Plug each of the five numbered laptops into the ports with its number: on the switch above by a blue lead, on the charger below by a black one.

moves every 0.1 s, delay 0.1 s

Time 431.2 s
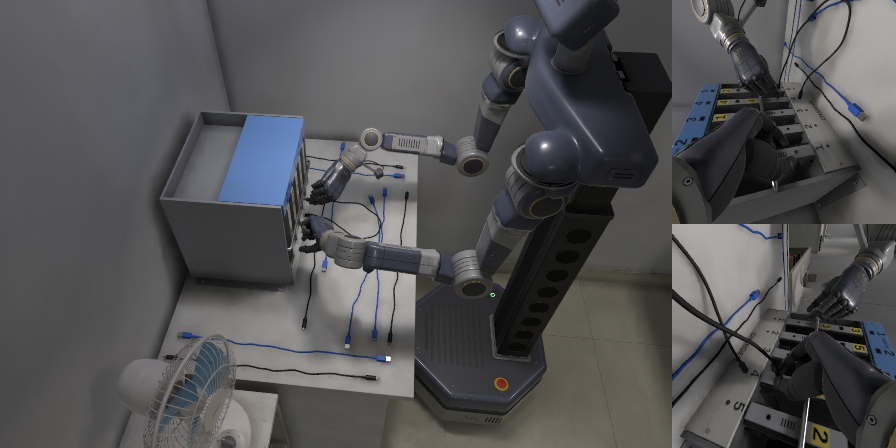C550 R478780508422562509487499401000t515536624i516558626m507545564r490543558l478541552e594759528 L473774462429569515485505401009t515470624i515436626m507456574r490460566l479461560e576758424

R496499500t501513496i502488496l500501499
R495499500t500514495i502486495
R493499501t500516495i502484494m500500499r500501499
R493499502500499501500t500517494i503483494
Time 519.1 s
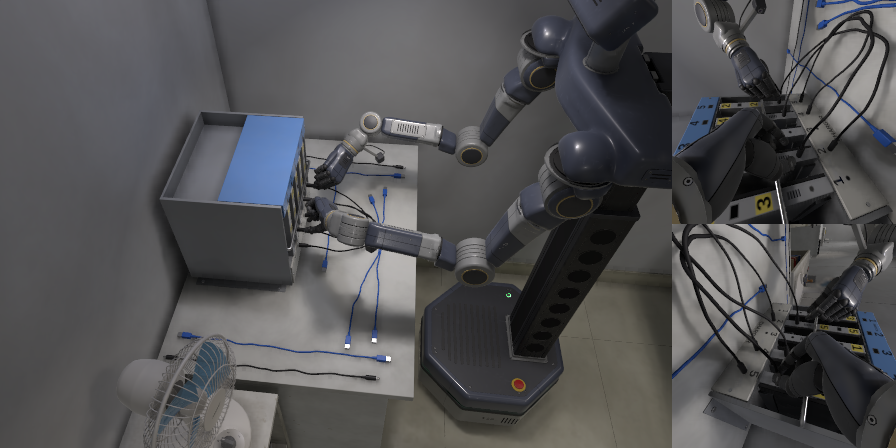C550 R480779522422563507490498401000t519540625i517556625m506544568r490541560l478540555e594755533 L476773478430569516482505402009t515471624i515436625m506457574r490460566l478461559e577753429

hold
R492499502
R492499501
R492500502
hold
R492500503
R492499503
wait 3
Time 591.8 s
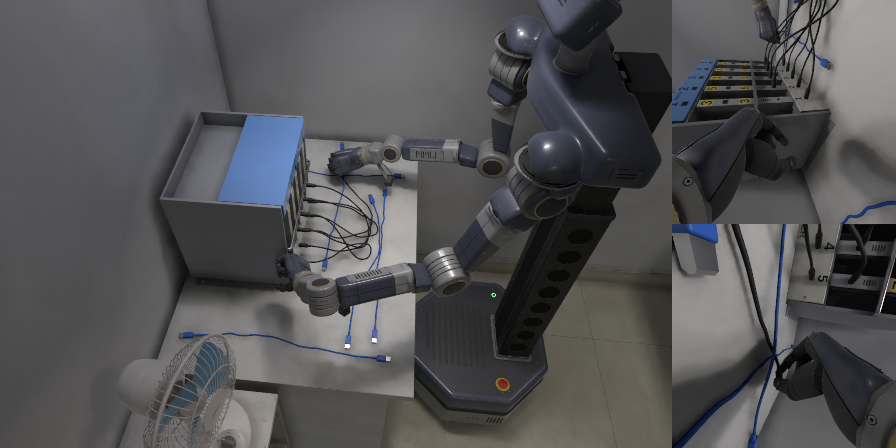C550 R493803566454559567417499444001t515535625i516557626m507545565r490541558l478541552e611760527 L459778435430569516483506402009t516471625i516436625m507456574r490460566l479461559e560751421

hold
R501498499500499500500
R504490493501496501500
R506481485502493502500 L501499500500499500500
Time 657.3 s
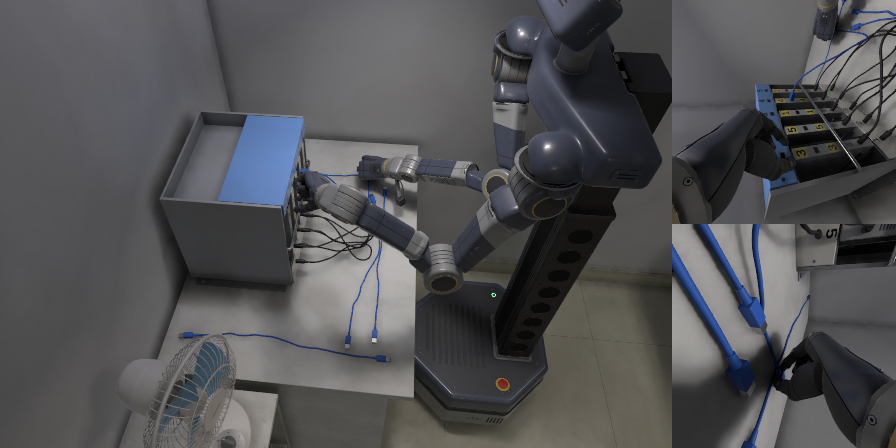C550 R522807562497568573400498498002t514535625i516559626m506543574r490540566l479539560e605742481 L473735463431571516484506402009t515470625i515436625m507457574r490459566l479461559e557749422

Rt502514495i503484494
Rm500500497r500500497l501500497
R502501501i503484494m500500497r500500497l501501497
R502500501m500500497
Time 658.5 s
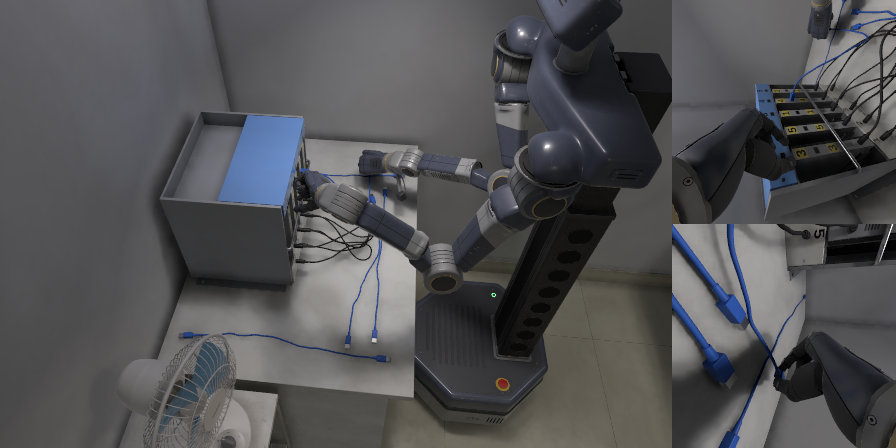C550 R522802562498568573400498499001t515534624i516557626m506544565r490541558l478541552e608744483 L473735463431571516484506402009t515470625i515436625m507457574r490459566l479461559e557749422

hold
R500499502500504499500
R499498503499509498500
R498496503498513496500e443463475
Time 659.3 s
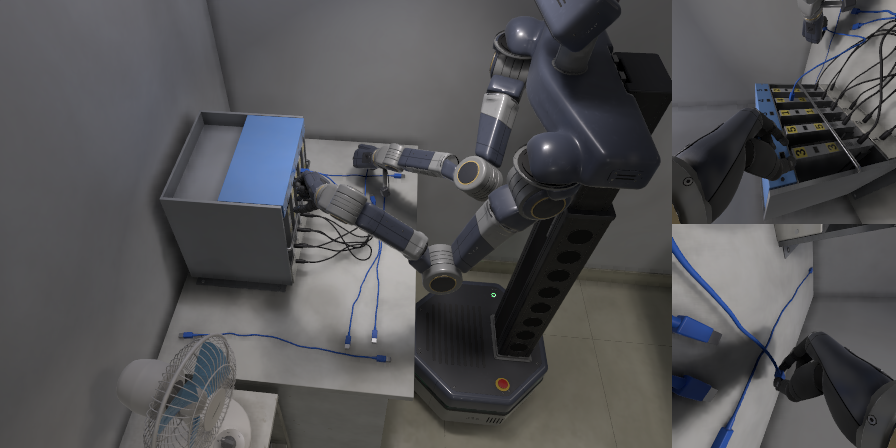C550 R522798563524572565404509525001t515535624i516557626m506545565r490542557l478541552e583726472 L473735463431571516484506402009t515470625i515436625m507457574r490459566l479461559e556749422

R523475488489513492500
R525475479489512492500t500508498i501492498l500500501
R526476471489512491500t501509497i502491497r499501500
R525480465490513491500t501511497i502489496m500500499r499501499l500501500
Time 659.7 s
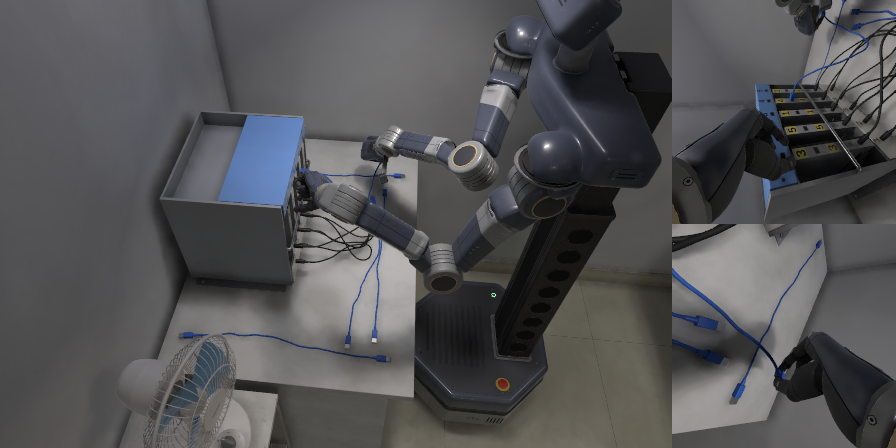C550 R533788555544577546412526541001t515535624i516558626m506545565r490542557l478541552e576711467 L473735463431571516484506402009t515470625i515436625m507457574r490459566l479461559e557749422

R522484463491514491500t501512496i502488495m500500498l500501499
R518489464492515491500t502513496i502487495
R514493465492515491500t502515495i502486495r500501499e498483497
R510497468492515491500e491485501
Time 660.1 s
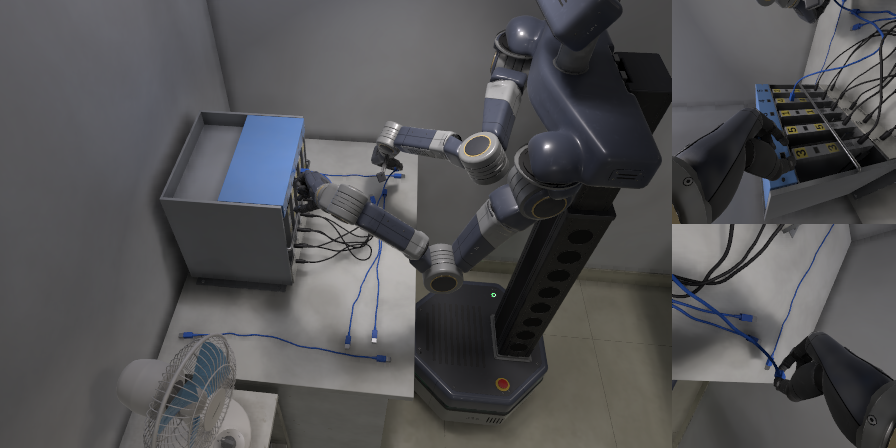C550 R542781538562575524427543554001t515535624i516557626m507545563r489542557l478542552e579700463 L473735463431571516484506402009t515470625i515436625m507457574r490459566l479461559e557749422

R508501472493515490500e486491505
R506506479493514490500e481497509
R504510486491513490500t502512496i502487495
R502517496490510488500t502513496i503486495
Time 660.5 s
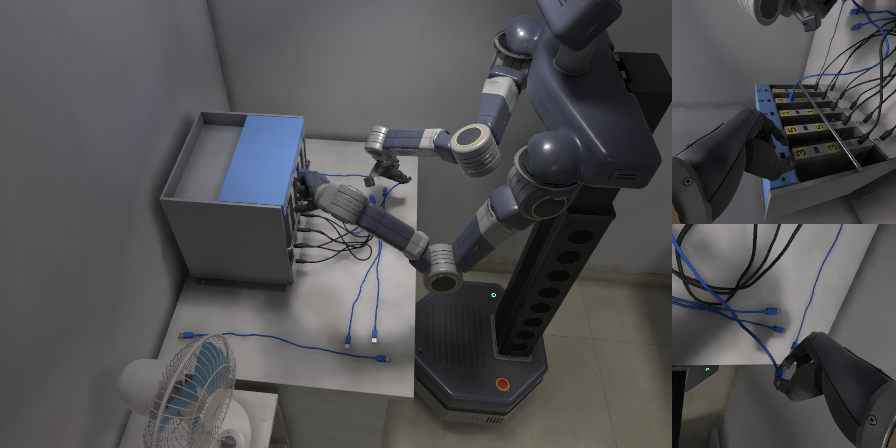C550 R546782526575566501448559562000t515536624i516557626m507545563r490543556l478542551e574696464 L473735463431571516484506402009t515470625i515436625m507457574r490459566l479461559e557749422

R500522504489507487500t502514495i503485494
R500525507489503488500
R500526506491500489500t501512496i501488495
R501522500493499492500t501507498i500492497l500500499
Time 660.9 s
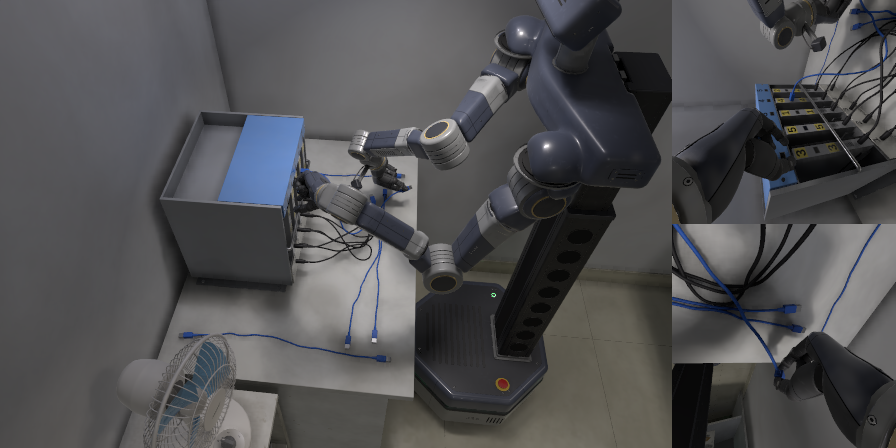C550 R546792526586549485466576555000t515536624i517557626m507545563r490543556l478542551e559701476 L473735463431571516484506402009t515470625i515436625m507457574r490459566l479461559e557749422

R500516495495500495500t501506498i500493498l501500500e489512516
R500509496498500497500i501493498m500500501r500500501e493506510
Rr500499501l501499501
Rm500500502
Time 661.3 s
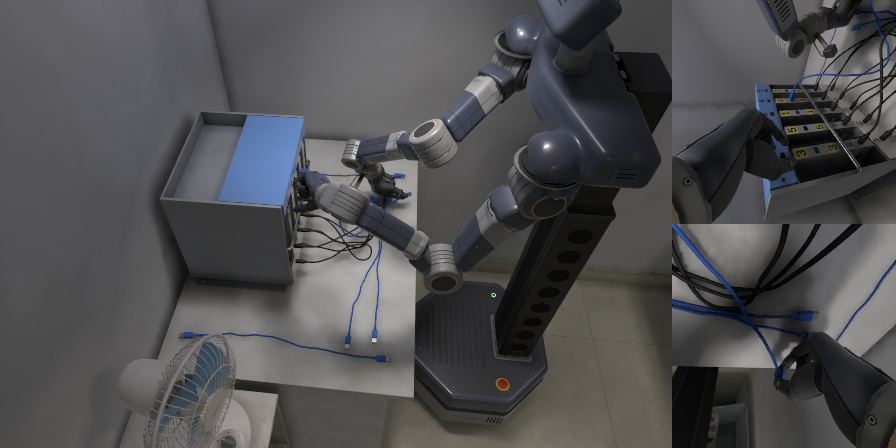C550 R546797525590541483472582550001t515535624i516558626m507545563r490543557l478542551e554707483 L473735463431571516484506402009t515470625i515436625m507457574r490459566l479461559e557749422

hold
hold
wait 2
R501507500
R501513500
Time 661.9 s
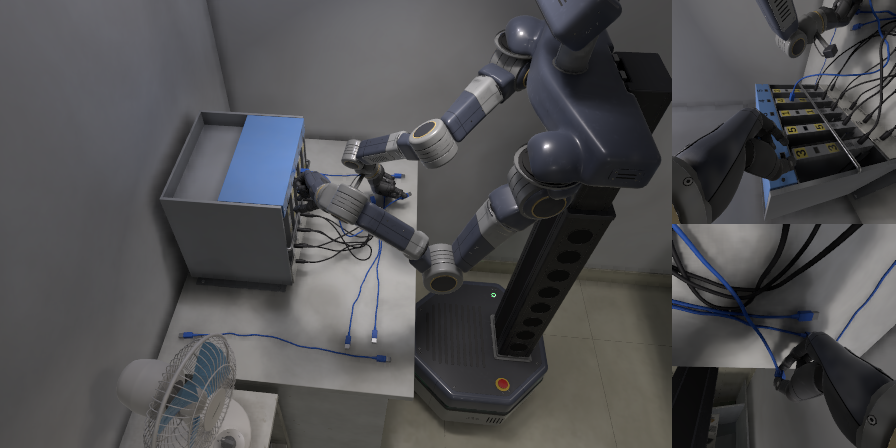C550 R546798525589541483472582550001t515535624i516558626m507545565r490542557l478541552e554707483 L473735463431571516484506402009t515470625i515436625m507457574r490459566l479461559e557749422

R501512500
R501509501t501505499i501494498l500500501
R501502501t500502500i500498500l500500501
R501496500t500499500i500501500l500500499
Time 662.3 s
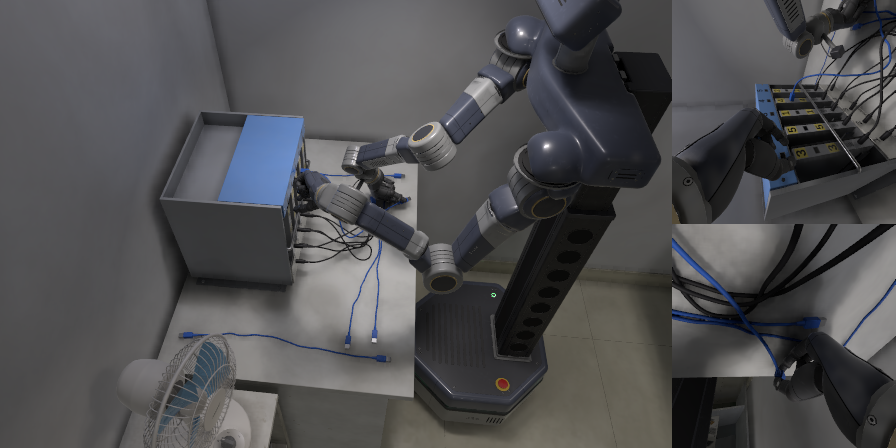C550 R546802525589541483472582550002t515534624i516558626m507545565r490542557l478541552e554710484 L473735463431571516484506402009t515470625i515436625m507457574r490459566l479461559e557749422

Rt500498500i500502500l500500499
R501497500t500497500i500503500
R501492501t500496500i499504500
R501485501t500495500i499507500m500499503r500499504l500500503
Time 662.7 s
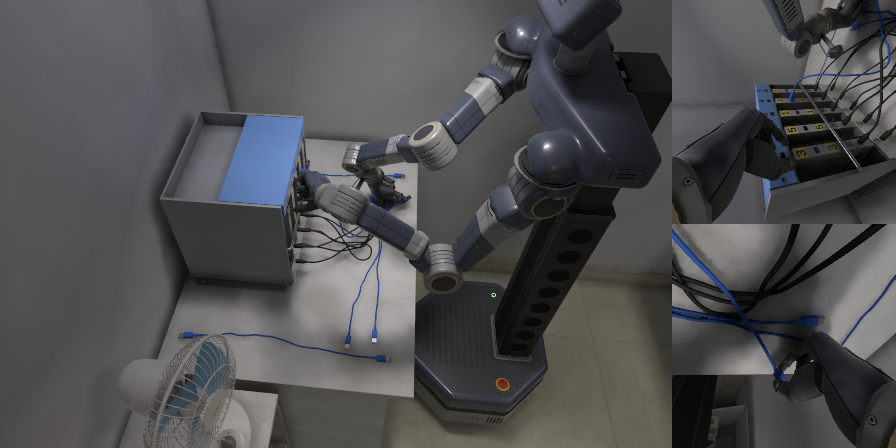C550 R546801525589541483472582550006t515532624i516561626m507545565r490542557l478541552e555709484 L473735463431571516484506402009t515470625i515436625m507457574r490459566l479461559e557749422

R501477500i499505499m500499504l501499503e498482494
R501471500500500501500m500500503
R501477500505500505500m500500502r500500502l501498503
R502488500512500509500m500500502r500500502l501499503
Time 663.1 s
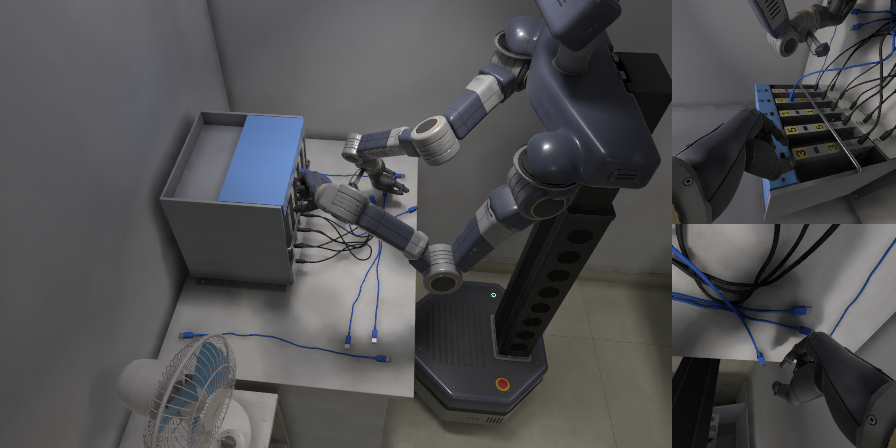C550 R545790525588545484469579553012t514528624i515566625m507544569r490541561l478539555e557701478 L473735463431571516484506402009t515470625i515436625m507457574r490459566l479461559e557749422

R503492499514500511500r500500502l501499503
R503493498514500511500m500500502r500500502
R502493499514500511500m500500502r500500502l500500502
R502493499514500511500r500500502
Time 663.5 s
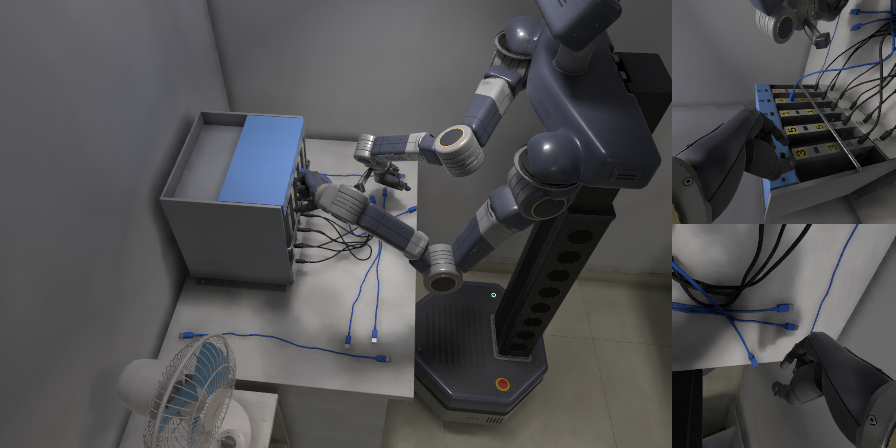C550 R546788525580560494458562567012t514528624i515567625m507544571r490541564l479538558e567701470 L473735463431571516484506402009t515470625i515436625m507457574r490459566l479461559e557749422

R502494499514500511500m499500502e533505484
R502494499514500511500r500499501e533507487
R503494499514500511500m500500502r500499501e535509489
R503494499514500512500
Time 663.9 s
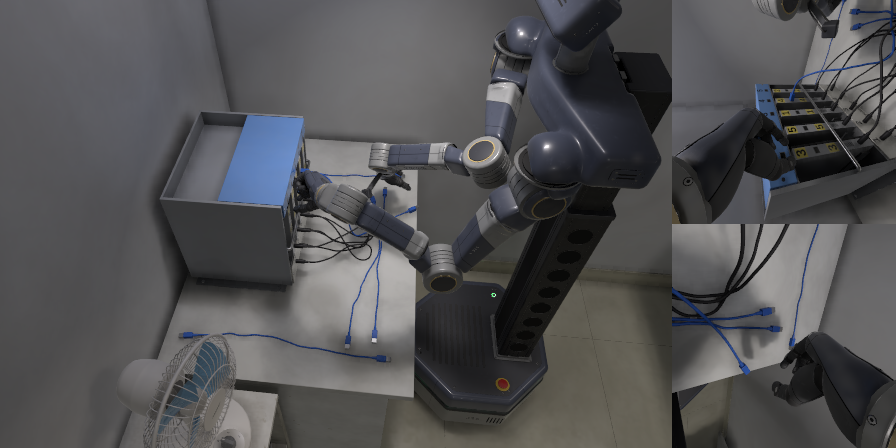C550 R546785525568573508450538578012t514528624i515567625m506544573r490541566l479539559e582703462 L473735463431571516484506402009t515470625i515436625m507457574r490459566l479461559e557749422

R503494499514500512500m500500501
R503494498514500511500
R503494499514500511500
R502495499513500510500
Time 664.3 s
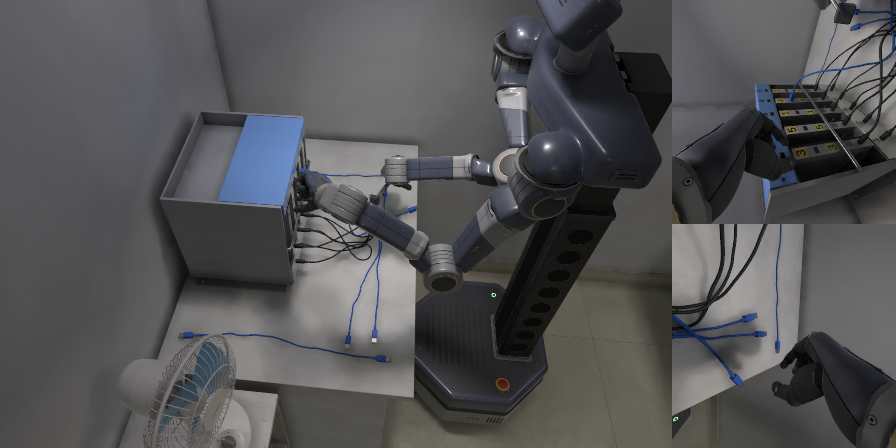C550 R546783524554580526445511583012t514528624i515567625m506544574r490540566l479539559e599709460 L473735463431571516484506402009t515470625i515436625m507457574r490459566l479461559e557749422

R502497500508500506500
hold
hold
hold
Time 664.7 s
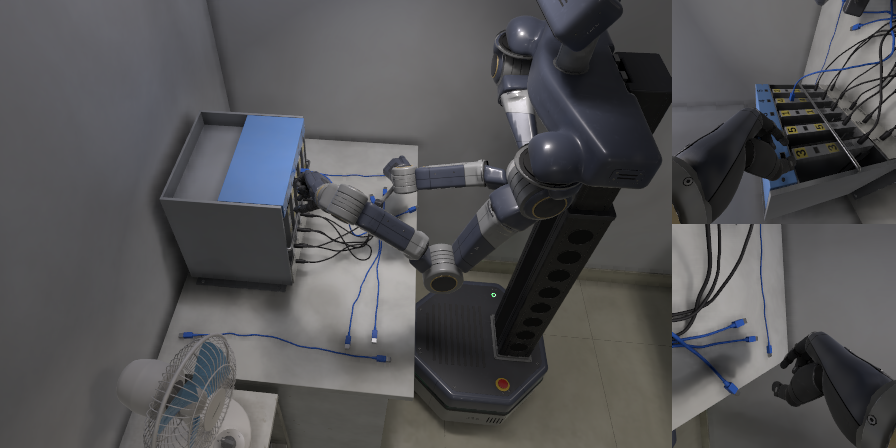C550 R546782524548581534445498583012t514528624i515567625m506544574r490540566l479539559e607714461 L473735463431571516484506402009t515470625i515436625m507457574r490459566l479461559e557749422

hold
hold
R507518496503502496500t501502500i501498500e494507503
R512537491505504491500t501507499i501494499m500500499r500500498l500501499
R513543490506505490500t500502500i500498500m500500501r500501500l500501500
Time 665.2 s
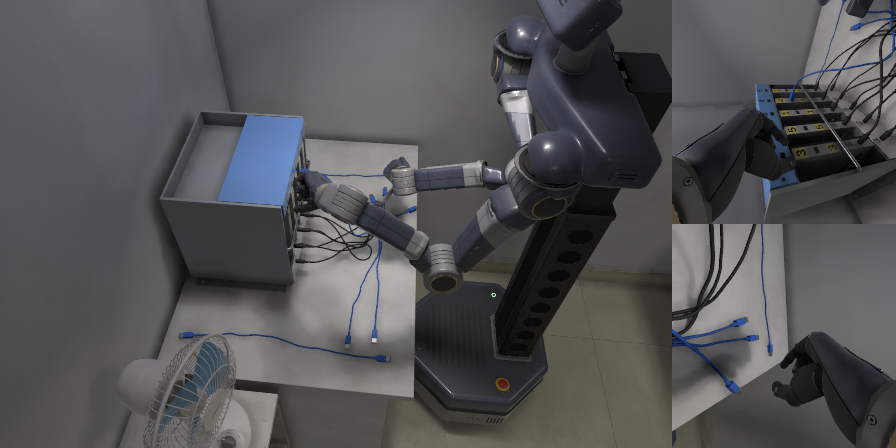C550 R548785523550579534446498584012t515528624i515566625m506544574r490540566l479539559e606715461 L473735463431571516484506402009t515470625i515436625m507457574r490459566l479461559e557749422

R512540492506504491500t500498500i499501500m500500501r500500501l500500501
R509533495503502494500m500500501r500500501e486516511
R505525498501501497500e488510508
R502517500
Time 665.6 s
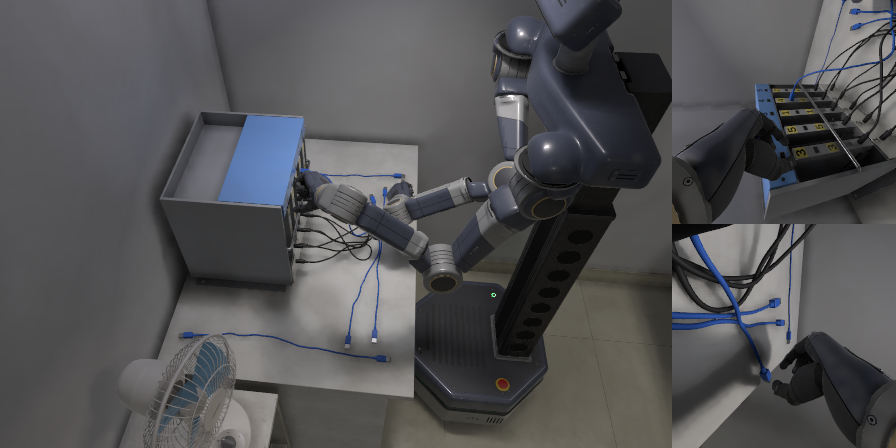C550 R553802520562569537450498587010t515529624i515565625m506543575r490540566l478539560e600725467 L473735463431571516484506402009t515470625i515436625m507457574r490459566l479461559e557749422

R501511501
R500505500
hold
hold
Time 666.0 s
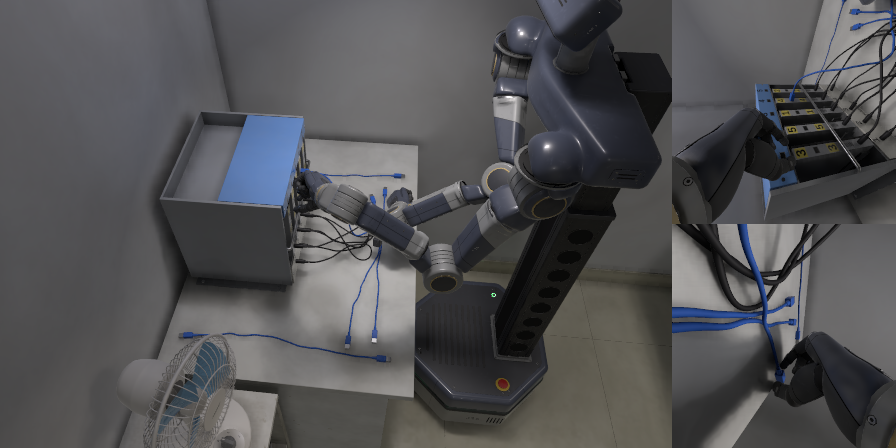C550 R553808519563568537450498587011t513528624i515565625m506543575r490540566l478539560e598727469 L473735463431571516484506402009t515470625i515436625m507457574r490459566l479461559e557749422

Rt502504500i500497500
R501501500t502505500
Ri501496500
Rt502504500i501495500
Rt502504500i501494500
Rt501504500i501493500
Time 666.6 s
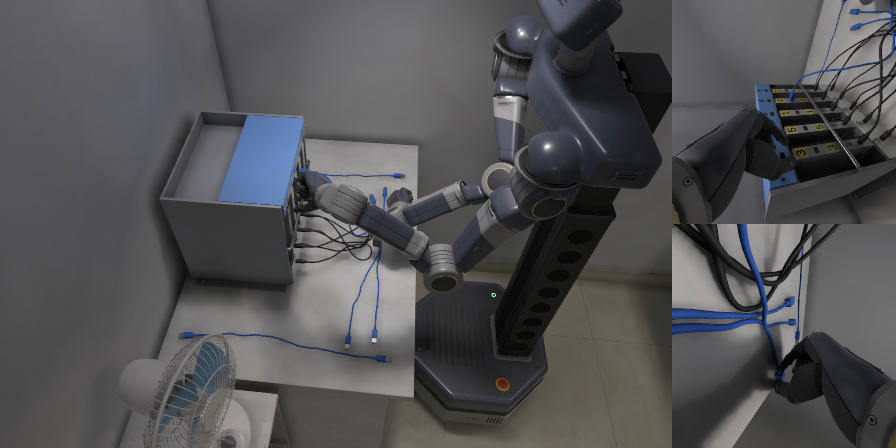C550 R553808519563568538450498587006t514533624i515564626m506543575r490540566l478539560e598727469 L473735463431571516484506402009t515470625i515436625m507457574r490459566l479461559e557749422

Rt501504500i501492499
Rt501504500i501491499
Rt501504500i501490499
Rt501500500i501492499
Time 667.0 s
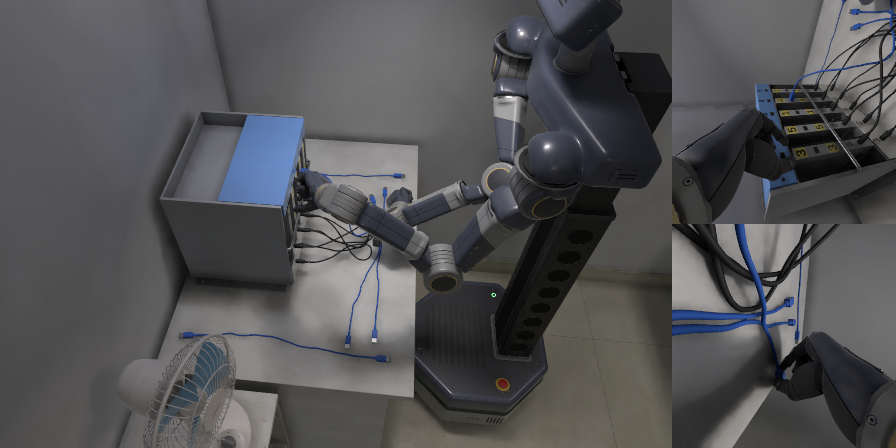C550 R553807520563568538450497587001t514536625i515561627m506543575r490540566l478539560e598727469 L473735463431571516484506402009t515470625i515436625m507457574r490459566l479461559e557749422

R502502500t501505498i501491497m500500499r500500499l501500499
Rt502511496i503486494m500500497r500500497l501500497
Rt502515495i503483493
R502501499m500500497r500500497l501500497
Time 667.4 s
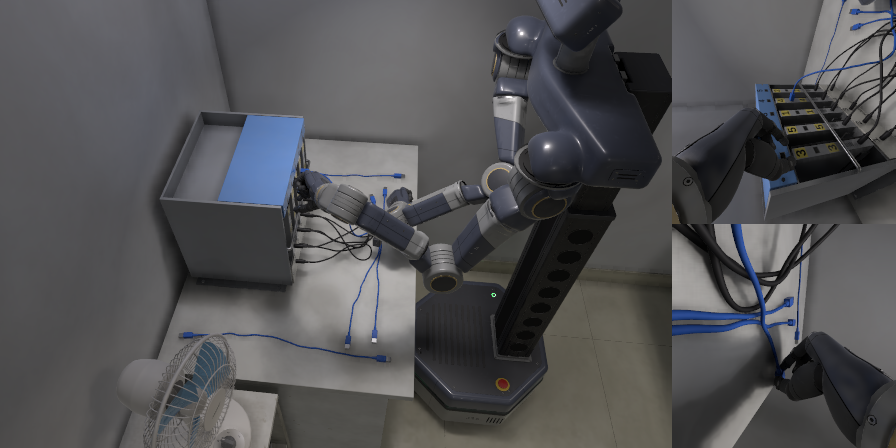C550 R553807520563568538450497587000t515537624i516559626m506544573r490540564l479539558e598727469 L473735463431571516484506402009t515470625i515436625m507457574r490459566l479461559e557749422

R502500499i503483494m500500497r500500497l501501497
R501497499m500500497
R501493500m500500497r500500497l500500498
R501488501t501509497i502488496m500500497r500500497l500500498
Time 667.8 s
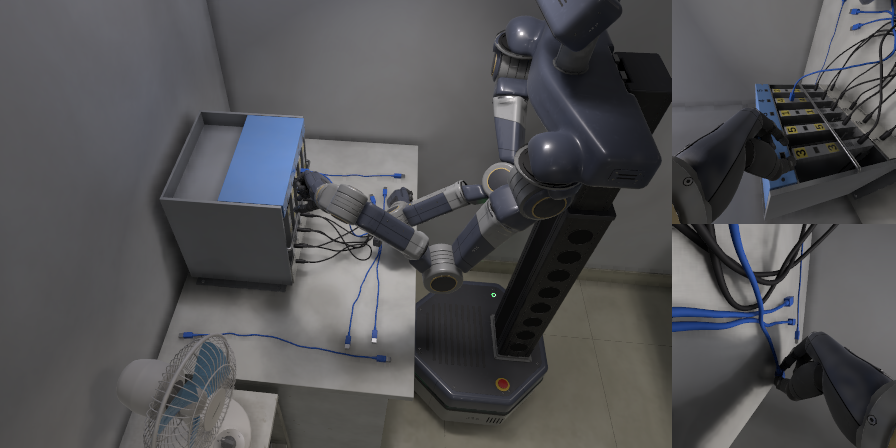C550 R553807519563568537450498587000t515537624i516558626m506544569r490540561l479540555e599727469 L473735463431571516484506402009t515470625i515436625m507457574r490459566l479461559e557749422

R501485501t501505498i501492497m500500497l500500498
R501489501t501506498m500500497r500501498l500501499
Ri501492498m500501498
Rt501508498i501493498r500502499l500501500
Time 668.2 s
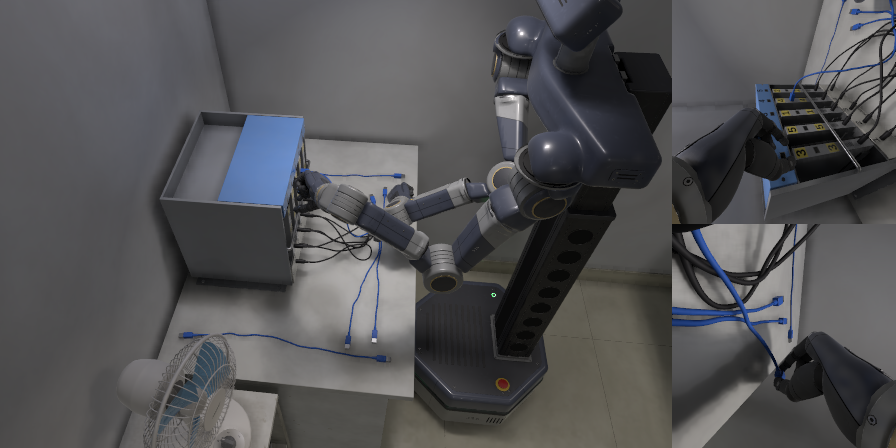C550 R553802519563568537450498587001t515535624i516558626m507544566r490541558l479540553e600725467 L473735463431571516484506402009t515470625i515436625m507457574r490459566l479461559e557749422

hold
hold
hold
Re502505503
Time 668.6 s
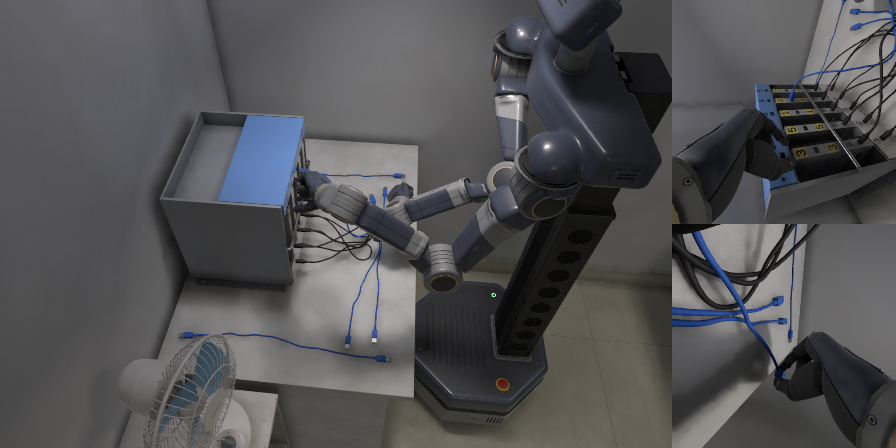C550 R553802519563568537450498587001t515536624i516558626m507545565r490542558l479541553e600725467 L473735463431571516484506402009t515470625i515436625m507457574r490459566l479461559e557749422

Re509516510
Re514525516
Re514527520
Re511527523
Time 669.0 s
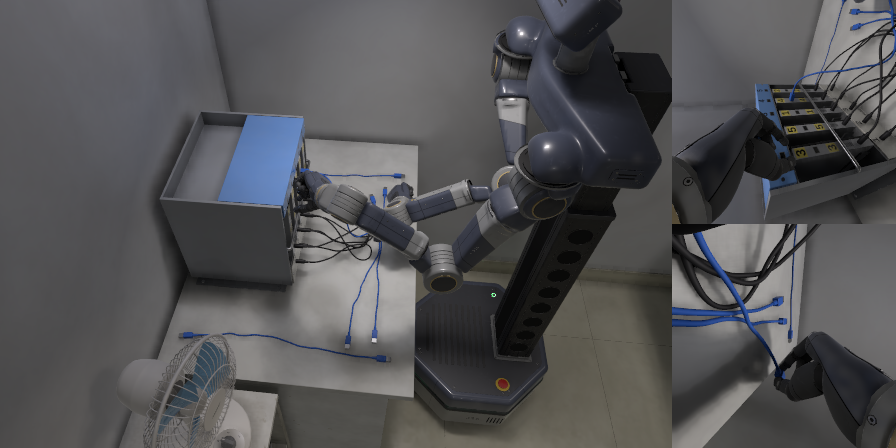C550 R553802519563568538450498587001t515536624i516558626m507545565r490542558l479541553e606734473 L473735463431571516484506402009t515470625i515436625m507457574r490459566l479461559e557749422

Re508526525
R500500500e506525526
Re503523527
Re501521528
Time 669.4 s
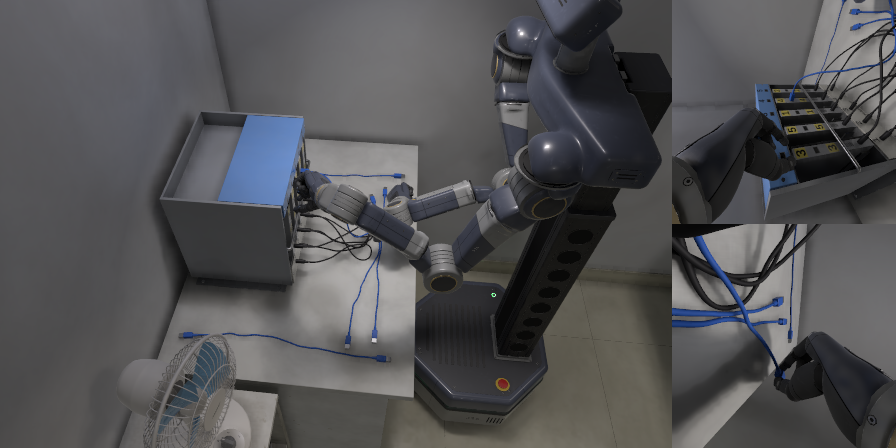C550 R553802519563568538450498587001t515536624i516558626m507545565r490542558l479541553e609743482 L473735463431571516484506402009t515470625i515436625m507457574r490459566l479461559e557749422

R501499501e499519528
Re497516528
Re495514527
Re493512525
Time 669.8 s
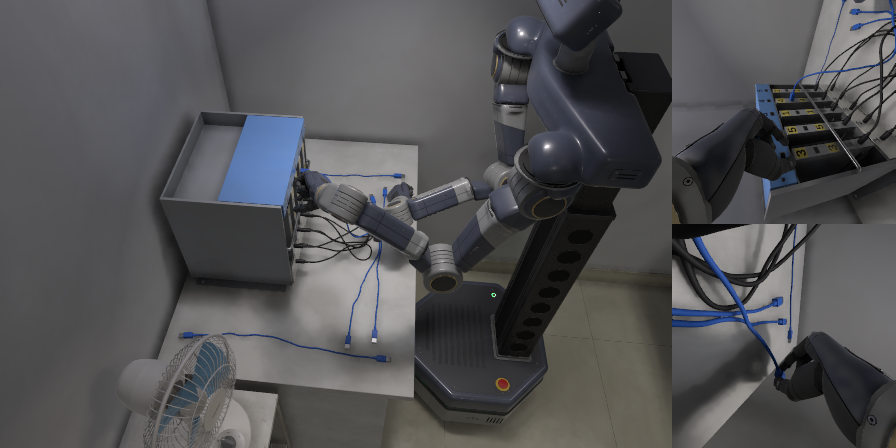C550 R553802519563568538450498587001t515536624i516558626m507545565r490542558l479541553e609751494 L473735463431571516484506402009t515470625i515436625m507457574r490459566l479461559e557749422

Re492510523
Re494506516
hold
hold
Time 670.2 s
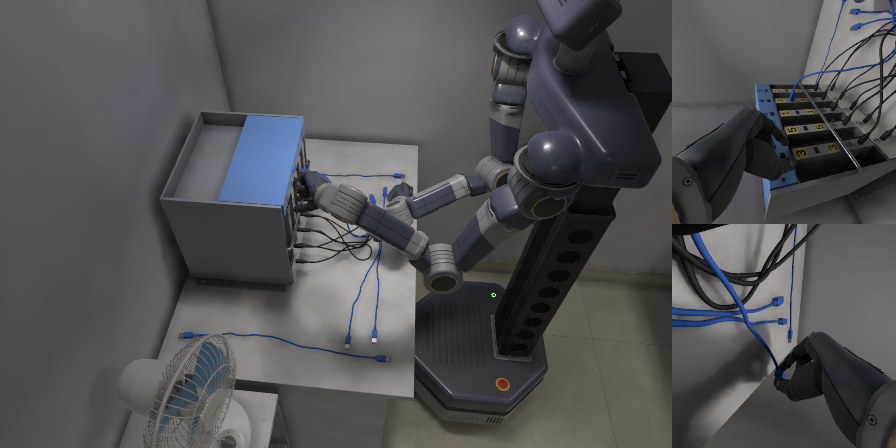C550 R553802520563568538450498587001t515536624i516558626m507545565r490542558l479541553e607756504 L473735463431571516484506402009t515470625i515436625m507457574r490459566l479461559e557749422

R501500500
hold
R501499501
R501495510498498500500
R500490522497496500500
